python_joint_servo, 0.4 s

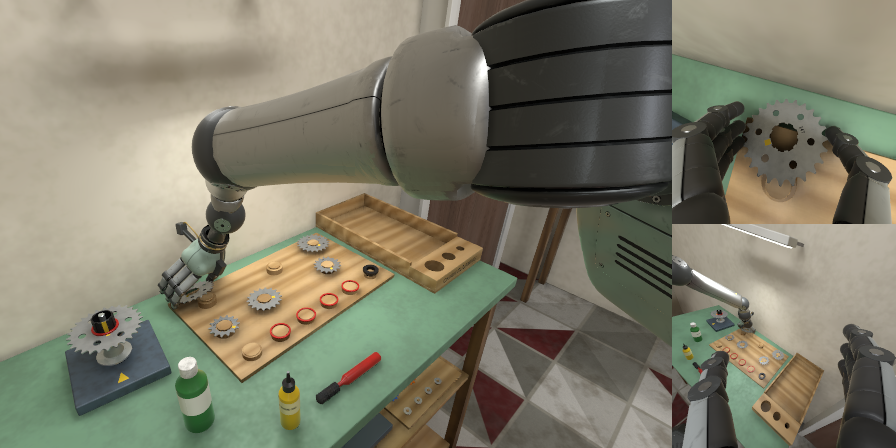R joints 40 52 -4 133 -66 1 164, 513 -113 537, 51 81 -28, 85 -43 31, 126, tips 0 -75 145, 23 74 147, 0 74 147, -23 74 147. L joints 72 37 -110 42 -49 -16 -130, 665 545 29, 23 43 -87, 65 -73 -18, 94, tips 0 58 145, 23 -53 147, 0 -53 147, -23 -55 147. Torso joints 859. Base. Camera -116 427 603, 84 -24 -49, -27 -96 2
right.servo_j([0.700, 0.901, -0.069, 2.327, -1.151, 0.026, 2.869])
right.gripper.move(0.126)
right.move_thumb(0.000, -0.075, 0.145)
right.move_index(0.023, 0.074, 0.147)
right.move_middle(0.000, 0.074, 0.147)
right.move_ring(-0.023, 0.074, 0.147)
left.servo_j([1.248, 0.638, -1.919, 0.725, -0.853, -0.276, -2.268])
left.gripper.move(0.094)
left.move_thumb(0.000, 0.058, 0.145)
left.move_index(0.023, -0.053, 0.147)
left.move_middle(0.000, -0.053, 0.147)
left.move_ring(-0.023, -0.055, 0.147)
torso.move(0.859)
base.move(0.000, 0.000, 0.000)

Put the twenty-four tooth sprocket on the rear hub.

right.servo_j([0.702, 0.900, -0.070, 2.326, -1.151, 0.025, 2.869])
left.servo_j([1.244, 0.626, -1.923, 0.707, -0.860, -0.274, -2.272])
left.gripper.move(0.089)
left.move_thumb(0.000, 0.056, 0.146)
left.move_index(0.023, -0.051, 0.147)
left.move_middle(0.000, -0.051, 0.147)
left.move_ring(-0.023, -0.051, 0.147)
